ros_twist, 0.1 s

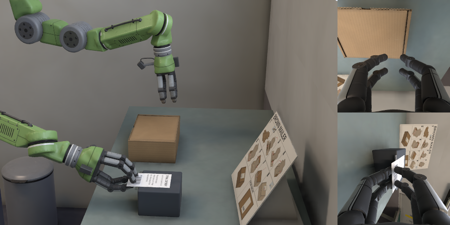R 708 -185 857, 87 32 -38, 35 13 93, 0, tips 18 -7 147, 18 8 148, -18 8 147, -18 -7 147. L 622 260 940, 13 4 -99, -33 94 0, 27, tips 19 21 147, 18 -21 147, -18 -21 147, -18 21 147. Base. Camera 1311 -1285 1519, -38 85 -35, 91 41 0

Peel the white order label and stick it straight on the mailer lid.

right_twist: {linear: {x: 0.000, y: 0.000, z: 0.000}, angular: {x: 0.00, y: 0.00, z: 0.00}}
right_gripper: {position: 0.000}
right_thumb: {thumb_x: 0.000, thumb_y: 0.000, thumb_z: 0.000}
right_index: {index_x: 0.000, index_y: 0.000, index_z: 0.000}
right_middle: {middle_x: 0.000, middle_y: 0.000, middle_z: 0.000}
right_ring: {ring_x: 0.000, ring_y: 0.000, ring_z: 0.000}
left_twist: {linear: {x: 0.003, y: 0.001, z: -0.002}, angular: {x: 0.00, y: 0.00, z: 0.00}}
left_gripper: {position: 0.027}
left_thumb: {thumb_x: 0.000, thumb_y: 0.000, thumb_z: 0.000}
left_index: {index_x: 0.000, index_y: 0.000, index_z: 0.000}
left_middle: {middle_x: 0.000, middle_y: 0.000, middle_z: 0.000}
left_ring: {ring_x: 0.000, ring_y: 0.000, ring_z: 0.000}
cmd_vel: {linear: {x: 0.000, y: 0.000}, angular: {z: 0.00}}
